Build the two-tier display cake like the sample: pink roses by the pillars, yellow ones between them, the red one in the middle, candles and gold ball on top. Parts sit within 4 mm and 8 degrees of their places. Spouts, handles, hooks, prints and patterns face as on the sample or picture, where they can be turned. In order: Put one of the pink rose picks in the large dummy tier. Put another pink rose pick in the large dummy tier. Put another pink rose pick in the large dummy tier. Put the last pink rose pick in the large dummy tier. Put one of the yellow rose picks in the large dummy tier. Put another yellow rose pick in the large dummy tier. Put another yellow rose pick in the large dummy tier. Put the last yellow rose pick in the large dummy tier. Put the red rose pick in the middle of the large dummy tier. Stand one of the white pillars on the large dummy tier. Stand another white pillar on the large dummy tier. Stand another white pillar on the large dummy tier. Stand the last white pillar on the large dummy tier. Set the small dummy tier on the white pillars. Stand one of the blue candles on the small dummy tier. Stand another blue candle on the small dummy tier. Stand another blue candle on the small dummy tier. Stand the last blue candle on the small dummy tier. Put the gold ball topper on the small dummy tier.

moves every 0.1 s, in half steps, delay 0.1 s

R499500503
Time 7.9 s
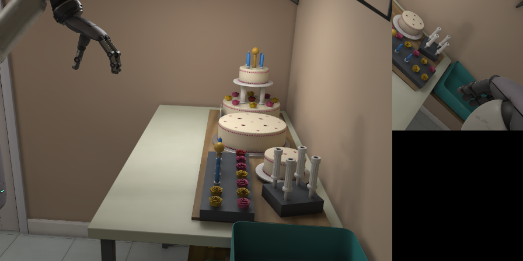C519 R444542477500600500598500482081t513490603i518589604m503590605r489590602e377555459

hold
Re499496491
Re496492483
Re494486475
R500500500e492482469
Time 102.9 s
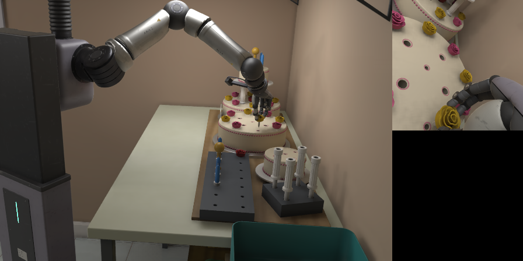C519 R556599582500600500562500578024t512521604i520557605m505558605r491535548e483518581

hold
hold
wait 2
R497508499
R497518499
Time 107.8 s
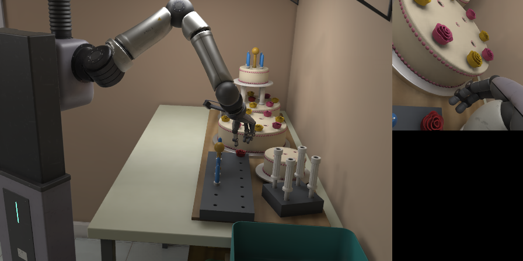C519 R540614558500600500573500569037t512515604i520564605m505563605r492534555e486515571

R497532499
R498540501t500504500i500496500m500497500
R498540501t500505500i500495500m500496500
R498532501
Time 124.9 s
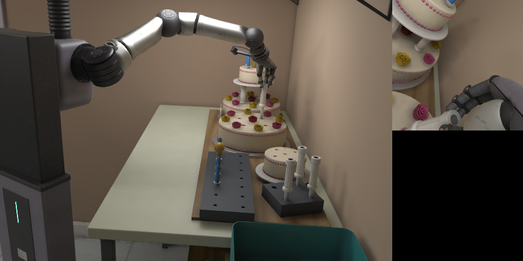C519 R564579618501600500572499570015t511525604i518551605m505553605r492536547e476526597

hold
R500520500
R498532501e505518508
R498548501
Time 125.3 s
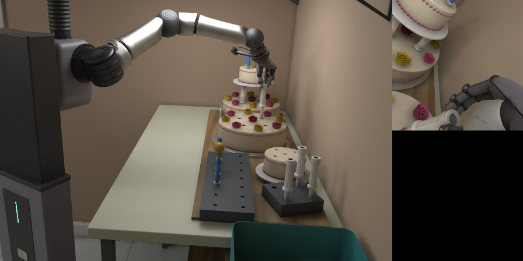C519 R564580618501600500572499570015t511525604i521550604m507554605r492536547e476526597

R498560501
R501564502t509538479i496485493
R500562500
R502554499t512537479
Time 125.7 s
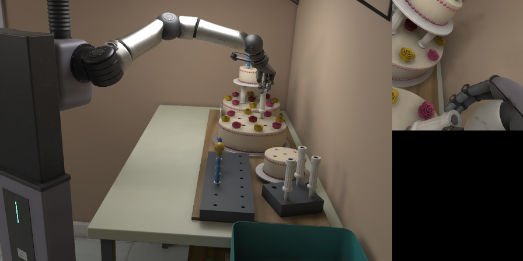C519 R564586618501600500572499570013t507526604i522548604m508555605r492536547e476529598

R502544499
R500536500t513537480m496476488
hold
hold
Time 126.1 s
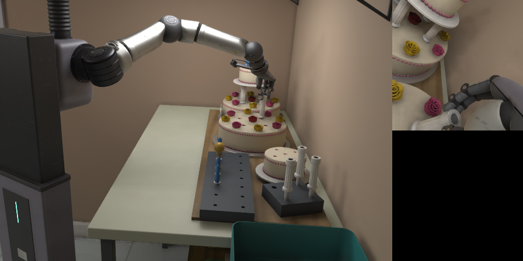C519 R564591618501600500572499570013t510526604i523549604m506554605r492536547e477531598

Rt511537479i494484492
hold
hold
R498508501t505521493i496491497m500488495
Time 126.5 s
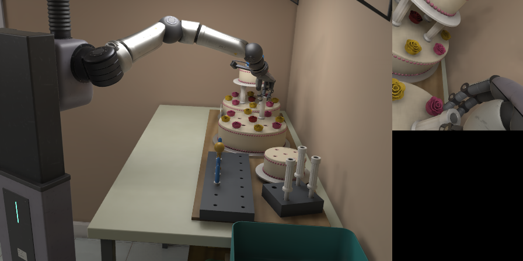C519 R564592618501600500572499570013t512526604i523549604m504553605r492536547e477531598

R498504501t499500500i499500500m500499500
R498502501t500498500i500501500m500501500
R498500501t500498500i501502500m500503500
R497496499t501498500i501503500m500503500
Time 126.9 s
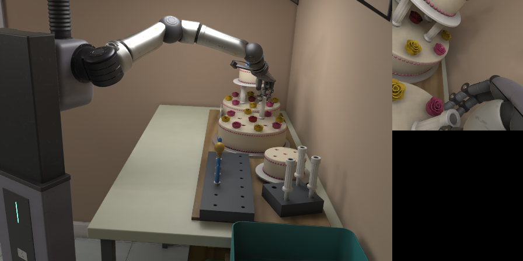C519 R564592618500600500572500570018t511522604i523551604m505555605r492536547e477531598

R497490499t501494500i501508500m500507500r500499502
R497478499t502494500i498509501m500505500r500499504
R496462498t501497500i498506501r500499505
R495442482500502500500i497503501m501500500r500499505e492478495
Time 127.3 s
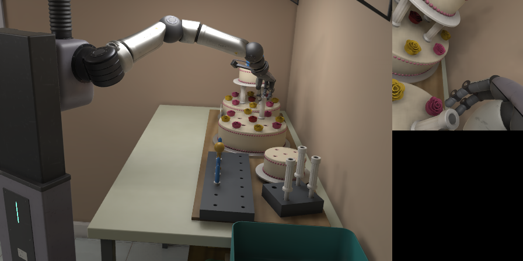C519 R564590618500600500572500570030t512517604i523559605m505561605r492535550e477529598

R495430458500506500500i498501500r500499504
R497438424500514500500r500499503
R496454393500520500500i499500500r500500502
R497470372500522500500e498462475
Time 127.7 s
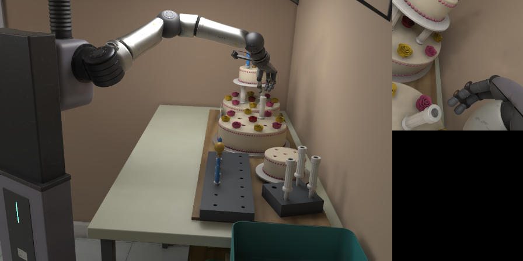C519 R564580611500600500575500567031t512517604i521561605m506561605r492534555e475523596

R496482363500524500500e503468472
R495490361500524500500e508472469
R495494361500524500500e514476465
R495496361500524500500e519480462
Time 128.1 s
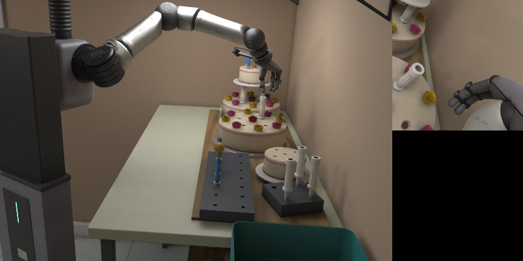C519 R564578589500600500583500556031t512517604i520561605m506561605r492534555e476518591

R497498360500526500500
R495500361500526500500
R495502361498526501500
R495502361498524501500e529494449
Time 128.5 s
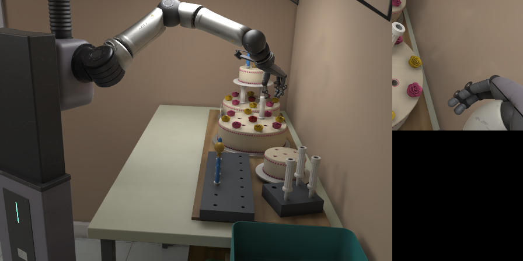C519 R563578566500600501590499544031t512517604i520561605m506561605r492534555e479515583

R495502361498524501500e532500446
R495502361500524500500e533502444
R496504363500526500500e534504438
R498506362499526498500e534508434
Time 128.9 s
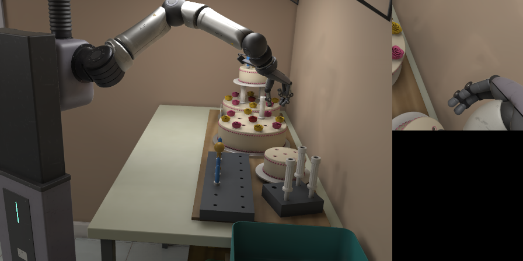C519 R563578543500600500595500531031t512517604i520561605m506561605r492534555e484515574

R498506362499524498500e533512429
R497508360499524498500
R496508363500524500500
R496510363500526500500
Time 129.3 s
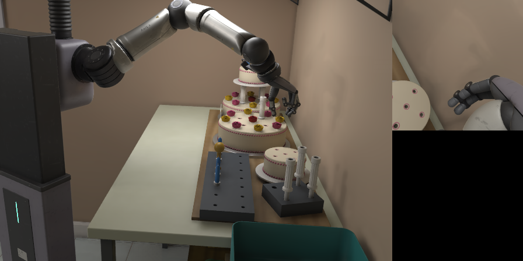C519 R562579520500600500599500517031t512517604i520561605m506561605r492534555e489517562

R496514363498526501500e529530418
R494518364498524501500e527538416
R496524370498524501500e525542416
R496530386499520498500e519544422
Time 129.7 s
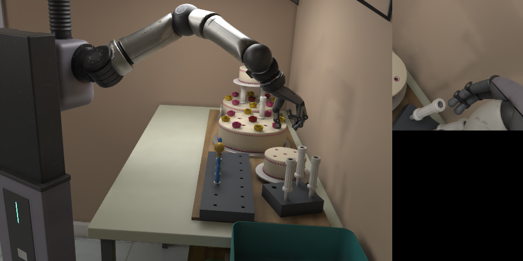C519 R562582498500600500600500503031t512517604i520561605m506561605r492534555e494522549

R498538407499518498500
R496540438
R497536466
R499524487
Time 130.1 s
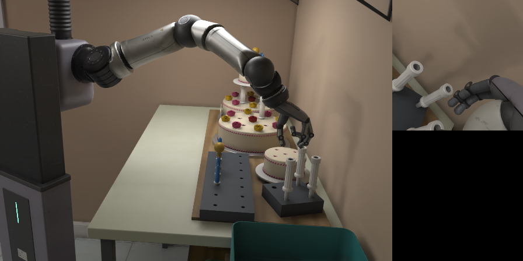C519 R562588483500600500600500494031t512517604i520561605m506561605r492534555e495528540

R498512497500502500500
hold
hold
hold
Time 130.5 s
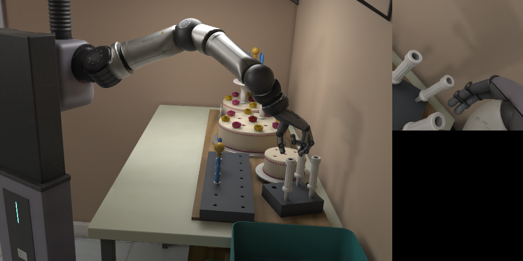C519 R562590482500600500600500493031t512517604i520561605m506561605r492534555e495528539

hold
hold
R499498503
R500500504
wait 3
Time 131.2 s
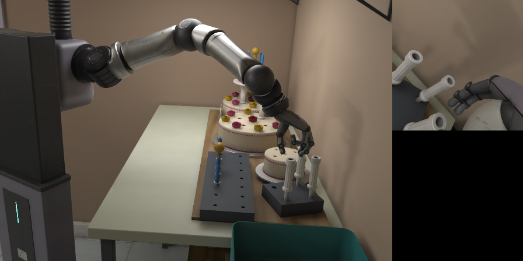C519 R562591482500600500600500493031t512517604i520561605m506561605r492534555e496528539

R497510502
R497524502t500504500i500495500m500496500
R497534502m500495500
R498534501t500504500i500494500m500495500
R498522501t500503500i500494500m500495500
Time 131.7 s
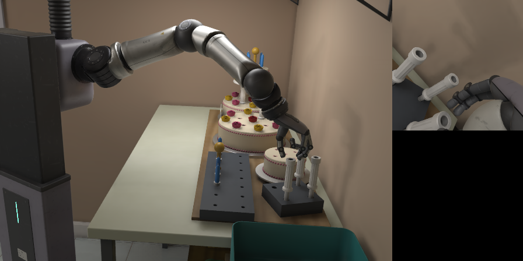C519 R562595482500600500600500493024t512521604i520556605m506557605r492534555e496530538

Rt500503500i500494500m500495500
Rt500498500i500496500m500499500
Rt501508499i499497499m500497499r500500499
Rt502517495i499494497m499494497r500500497
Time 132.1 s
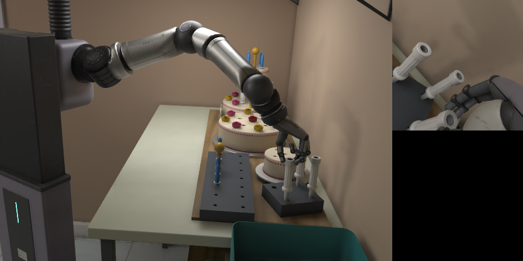C519 R562596482500600500600500493020t512520604i520552606m506553605r492534555e496530538

Rt503524492i498491496m499491496
hold
Rt502521493i498488496m500490496r500500498
Rr500500498
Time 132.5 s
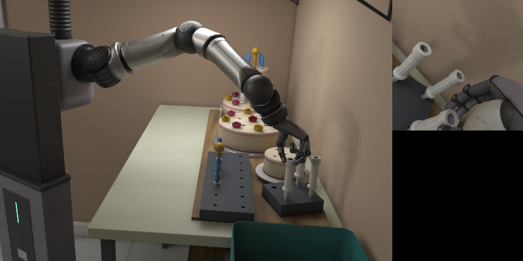C519 R562597482500600500600500493016t513524604i520552605m505553605r492534552e496530538

Rr500500498
R498494501
R498482501r500500498
R498464501
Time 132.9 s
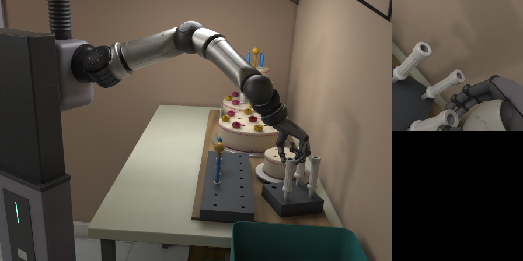C519 R562596482500600500600500493016t513523604i520552605m505553605r492534550e496530538

R498448501
R499430513499498498500r500501498
R499416532500494500500
R498414560500488500500e489464547
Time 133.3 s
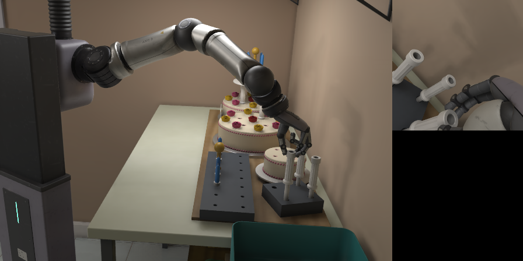C519 R562588483500600500600500493016t512523604i520551605m505553605r492535548e495526540

R498426591500480500500e487462565
R500444616500476500500r500501499
R501460632500472500500
R502470638500470500500
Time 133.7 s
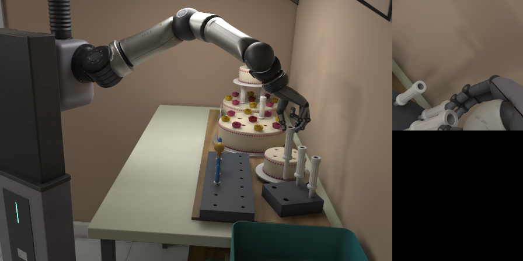C519 R562577497500600500600500504016t512523604i520551605m505553605r492535547e492519552

R501476639500470500500e475474577
R501478639500470500500e474482575
R499482640500470500500e473486574
R500484642500470500500e472488568
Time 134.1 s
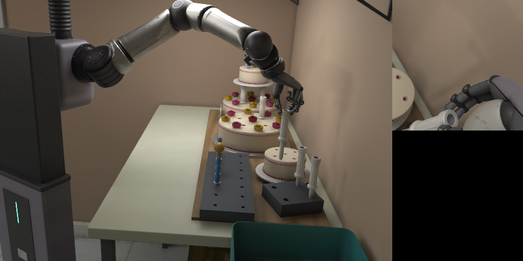C519 R563573520500600500598500521016t512523604i520551605m505553605r492536546e488515565

R499484640500470500500e472492565
R501486639500470500500
R501488639501470502500
R501488639501470502500
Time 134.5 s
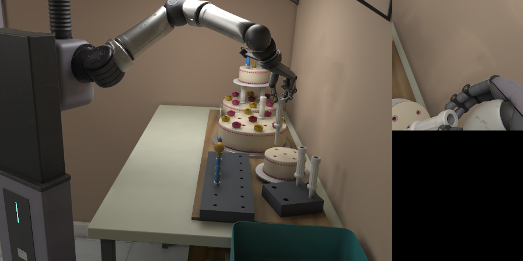C519 R563571542500600499593500537016t512523604i520551605m505553605r492536546e483514575

R501488639500470500500e476504548
R499490640500470500500e479510549
R500492642500468500500e481514545
R499494640500470500500e485516540
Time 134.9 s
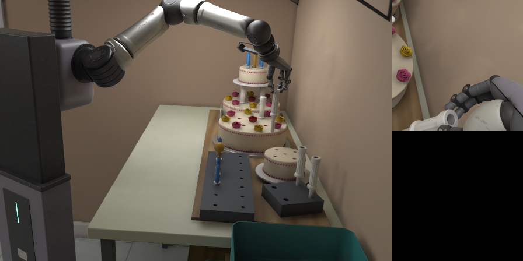C519 R564570565500600499585500552016t512523604i520551605m505553605r492536546e479515583

R500496638500470500500e488518534
R500500628502472499500e493522530
R499504614502474499500
R500512590502480499500
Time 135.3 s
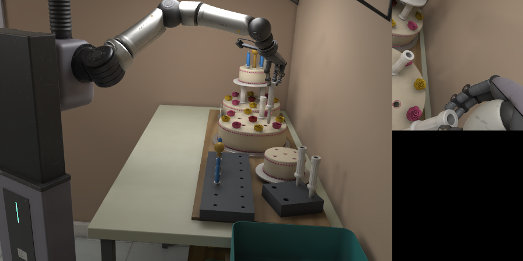C519 R565569587500600499575500566016t512523604i520551605m505553605r492536546e478518589

R499518562500486500500
R497518537
R496512517
hold
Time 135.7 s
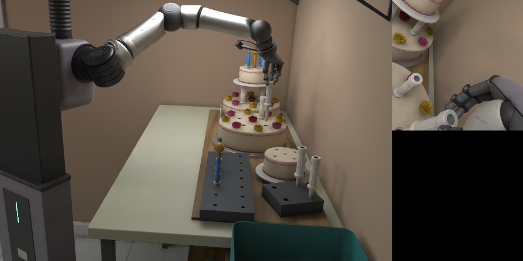C519 R565572598500600499570501571016t512523604i520551605m505553605r492536546e478521591

R496500500502500499500
R497498499
hold
hold
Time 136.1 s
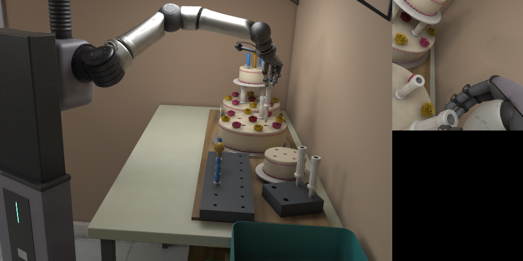C519 R565573598500600500570500571016t512523604i520551605m505553605r492536546e478520591

hold
R498496497
hold
hold
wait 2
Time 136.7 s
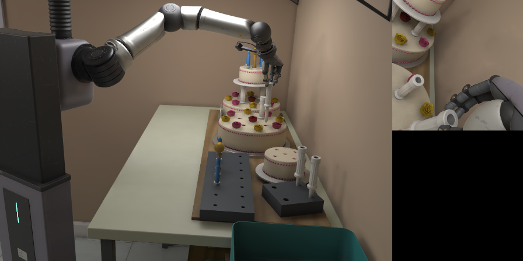C519 R565573598500600500570500571016t512523604i520551605m505553605r492536546e478520590

R497504499
R497512499
R499518498
R499518498
R497516499
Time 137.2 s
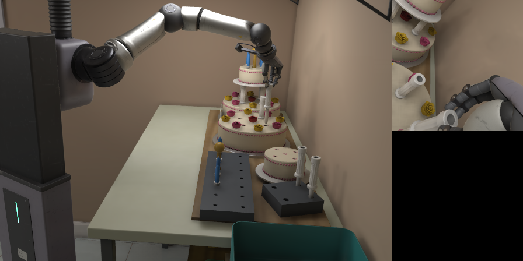C519 R565575598500600500570500571016t512523604i520551605m505553605r492536546e478521591

R497514499
hold
hold
hold
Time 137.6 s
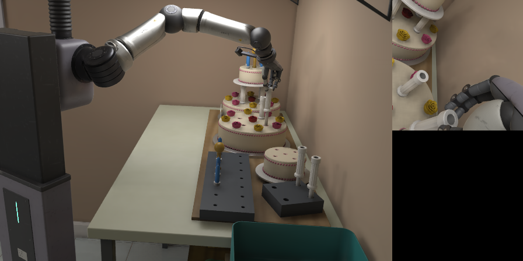C519 R565578598500600500570500571016t512523604i520551605m505553605r492536546e479522591

hold
R497504499t503526490i497486495m499488495r500500501
R497512499t505536481i496481491m499483491
R497518499t506537480i496480491m499482491
R498522501t506538480i498479491m500481491
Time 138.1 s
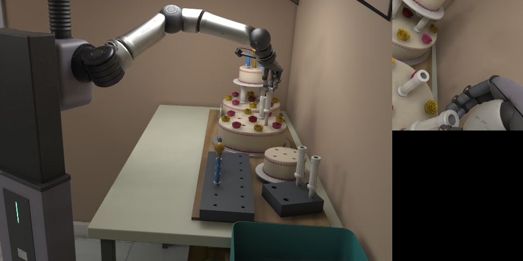C519 R565578598501600500570499571016t512524604i518552605m505552605r492536547e479522591

hold
R500520500
Rm501480490
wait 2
R499512498t502521492i497489496m500489495
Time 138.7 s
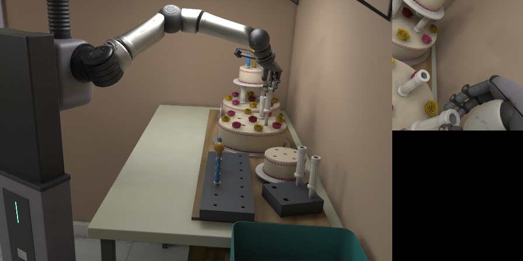C519 R565578598501600500570499571015t512525604i522551605m505553605r492536547e479522591

R499504498t499500500i500499500m499500500
R499502498t499499500i500501500m499501500
R499500498t500498500i500503500m499503500
R499498498t500498499i500504499m499504500
R497494499t500496500i500507500m500505500r500499502
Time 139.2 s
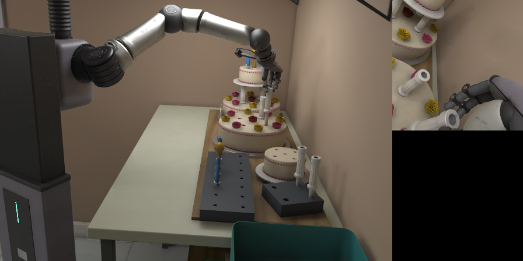C519 R565578597500600500570500571020t512522604i522553605m503555605r492536547e479522591

R497482499t501497500i499506500m501503500r500499504e499500503
R494472499t501503501i498496500m502496500r500498508
R494472499t501511501i498495500m502494500
R496480500i499495500
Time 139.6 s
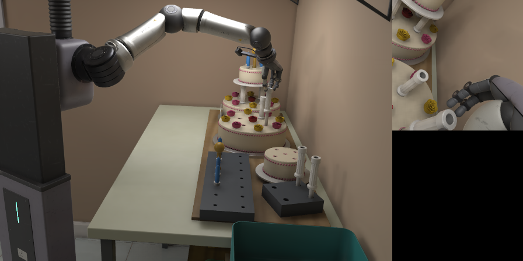C519 R565576597500600500570500571023t512521604i520556605m504556605r492534553e478521591

R497488499t500505500i500495500m501495500
Rt500503499i500498500m500498500
R497498499t502515495i499492498m499492497r500500498
R497502499t500501500i500498500m500498500r500501500
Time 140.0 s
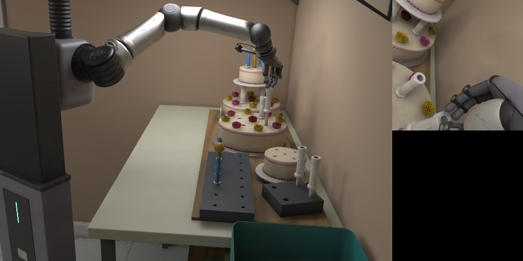C519 R565574597500600500570500571009t513530604i520551605m505551605r492534556e478521591

R497512499t501508497i499495498m500495498r500500499
R497522499t499494502i500502501m500502501r500500501
R497530499t499495502
R497540499i501504502
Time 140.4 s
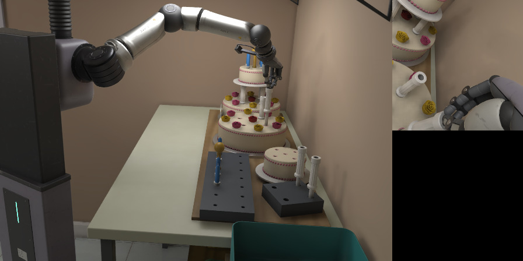C519 R565575597501600500570499571000t513536602i519545604m505547604r492534555e478521591

R499552498t499493502m500502502
R503566498t499492502i502506502m501503502
R506572498t499491503i502507503
R506574498t499490503i502508503m501504503e511528507
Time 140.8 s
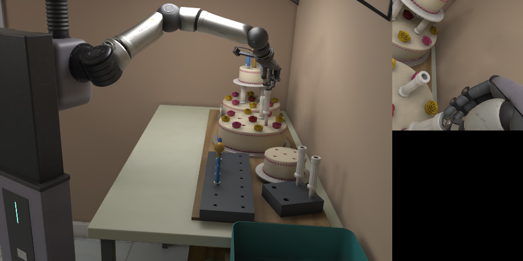C519 R564578597502600501570498571000t513535603i519545604m505546604r492534555e479522591

R504570500t498489503i502509503m501505503e511528507
R506568498t498488503i502510503e511530507
R506562498t498488503i502510503m500506503
R506558498t498487503i502511503
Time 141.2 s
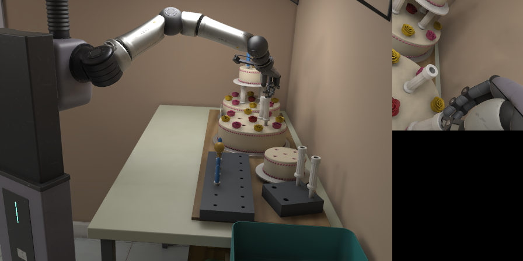C519 R564585597502600501570498571000t513533604i520546604m506547604r492534555e480525592

Rt499488503i501510503
Rt499488502m500505502
Ri501509502
Ri500497499
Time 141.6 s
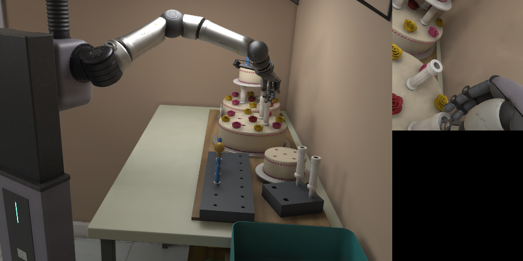C519 R565587597501600501570499571009t512531605i521555608m505549605r492534555e481526592

Rt500488502i499493498
hold
R504532500m500505503
R506534498
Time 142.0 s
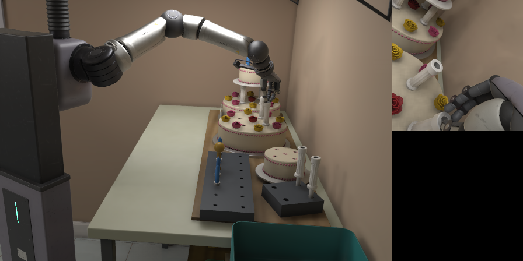C519 R565587597501600500570499571007t512530604i520549606m505548605r492534555e481526592

R507534500
R509536499
Rt501489502m501506503
R507534500
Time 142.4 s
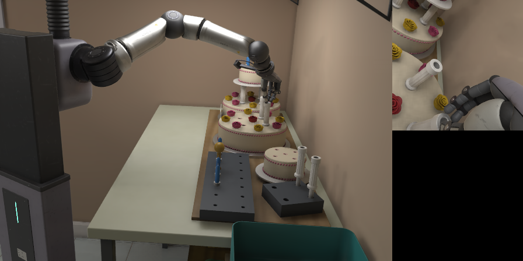C519 R565588598501600500570499571008t512528605i520549606m505548605r492534555e481527591

R504532500
Rt500491502
Rm500507503
Rt500492502
Rm500507502
R503526501
R503520501t500492501
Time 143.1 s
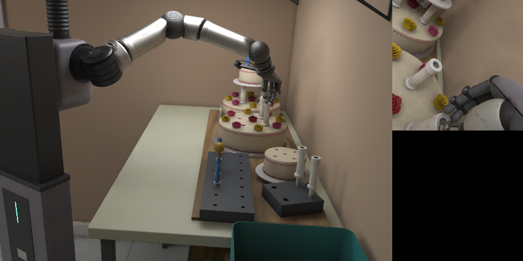C519 R566588597501600500570499571010t513528605i520549606m505553607r492534555e481527591

R501514502t500493501m500498499
R501510502m500495498
R499508503m500495498
R498508501t500495501
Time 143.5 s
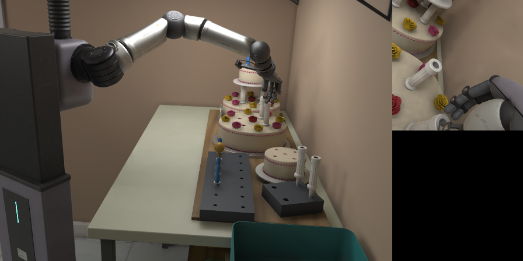C519 R566588598500600500570500571011t513526605i520549606m505550606r492534555e481526591

Rt500496501
Rt500497501
Rt500498501
Rt500499501
R499508503
R502508503t500499500
R503508505t501500500
hold
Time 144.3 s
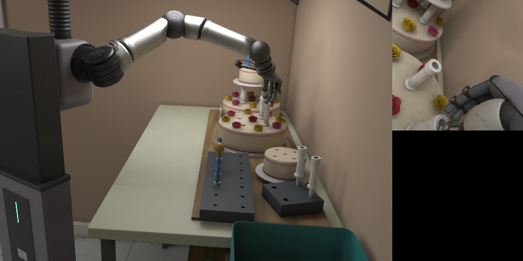C519 R566588598500600500570500571011t512526606i520549606m505549605r492534555e481526591

Rt500502500
Rt500503499
Rt500504499
Rt500505499
Rt500506499
R502510503t500506498
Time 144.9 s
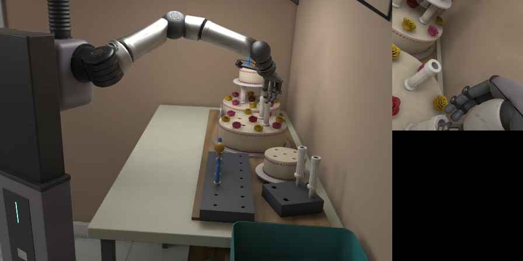C519 R566588598500600500570500571010t513527605i520549606m505549605r492534555e481526591

R503512505t500506498
R504514507
R504514507t501505499
R503514505
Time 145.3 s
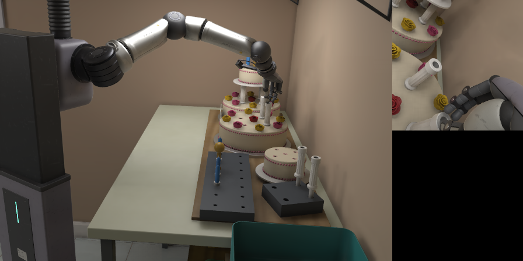C519 R567588599500600500570500571008t513530604i520549606m506550605r492534555e482527591

Rm500498500
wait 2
R500508500
R497502499
R497496499m499497499
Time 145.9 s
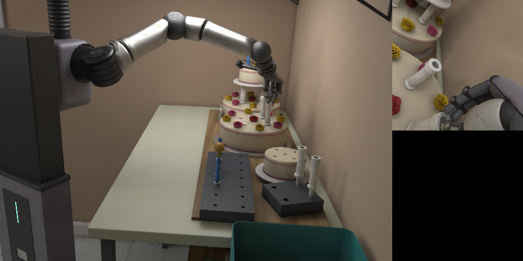C519 R567588599500600500570500571007t513531604i520549606m506550606r492534555e482527591

R496490500t500498500i500504500m499501498
R496476500t500488500i500511499m499511498
R495460496t500486501i500511500m500513499
R498446471500506500500m501509500e496482493
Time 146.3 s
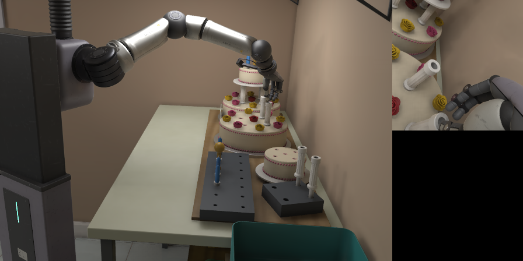C519 R567585599500600500570500571023t513523604i520558605m505558604r492534555e481525591

R501440442500514500500m501503501
R507452406500522500500
R508466381500528500500
R509484364500532500500e516484462
